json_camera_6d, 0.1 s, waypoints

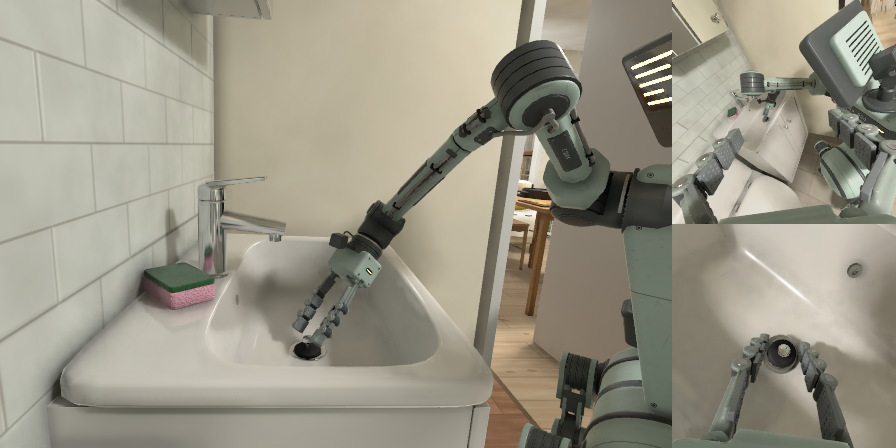R -43 184 672, -56 79 -24, -60 -19 78, 46. L 511 -185 292, -57 21 79, 81 5 58, 116. Camera 1061, 6 -98 -20
{"right": {"position": [-0.043, 0.184, 0.672], "rotation": [-0.565, -0.584, -0.583, -0.602, -0.191, 0.775], "gripper": 0.046}, "left": {"position": [0.511, -0.185, 0.292], "rotation": [-0.083, -0.976, 0.201, 0.814, 0.050, 0.578], "gripper": 0.116}}

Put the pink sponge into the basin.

{"right": {"position": [-0.045, 0.167, 0.654], "rotation": [-0.567, -0.584, -0.580, -0.602, -0.187, 0.777], "gripper": 0.053}, "left": {"position": [0.511, -0.185, 0.292], "rotation": [-0.083, -0.976, 0.201, 0.814, 0.050, 0.578], "gripper": 0.116}}
